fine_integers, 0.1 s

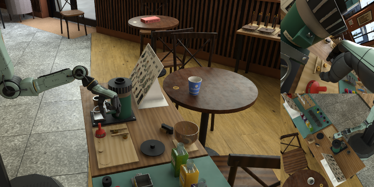R 585 -127 903, 1 -37 -93, 96 -25 10, 29, tips 19 22 149, 19 88 150, 8 53 89, -13 49 80. Base. Camera 446 -1311 1680, 21 85 -49, 97 -25 -1
58541,-12669,90296,22439,17091,-3173,2896,1940,2244,14862,1942,8848,14990,776,5252,8925,-1348,4851,7968,0,0,0

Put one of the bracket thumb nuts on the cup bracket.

59580,-15204,88558,20062,19118,-4392,2589,1935,2450,14862,1938,8507,14991,755,5256,8940,-1345,4850,7977,3,0,-2
